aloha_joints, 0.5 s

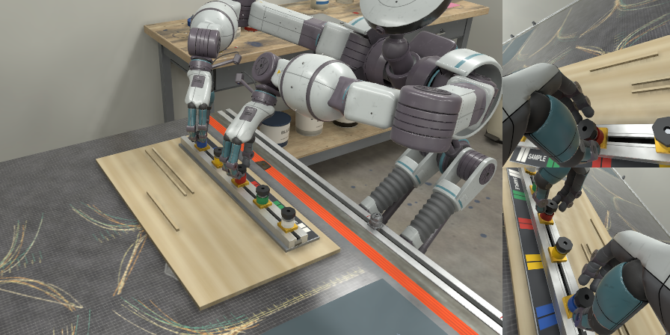R joints 148 65 -104 118 96 -52 5, 690 -206 95, 3 1 -100, 68 74 3, 37, tips 21 29 153, 34 87 155, 9 87 154. L joints 144 30 -98 118 69 -99 114, 692 14 93, 2 0 -100, -88 -47 -2, 37, tips 21 -29 153, 34 -86 154, 9 -87 154. Torso joints 269. Base. Camera 1296 1041 806, -45 -73 -52, -85 52 1
[2.521, 0.515, -1.712, 2.064, 1.207, -1.729, 1.994, 0.31, 0.021, -0.029, 0.153, 0.034, -0.086, 0.154, 0.009, -0.087, 0.154, 2.589, 1.140, -1.821, 2.060, 1.677, -0.914, 0.094, 0.31, 0.021, 0.029, 0.153, 0.034, 0.087, 0.155, 0.009, 0.087, 0.154, 0.269, 0.000, 0.000, 0.000]

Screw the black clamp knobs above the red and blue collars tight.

[2.692, 0.262, -1.955, 1.771, 1.738, -1.893, 2.737, 0.25, 0.021, -0.034, 0.153, 0.034, -0.083, 0.154, 0.009, -0.082, 0.154, 2.441, 1.041, -1.685, 1.801, 2.224, -1.170, -0.911, 0.24, 0.021, 0.034, 0.153, 0.034, 0.081, 0.155, 0.009, 0.083, 0.154, 0.269, 0.000, 0.000, 0.000]
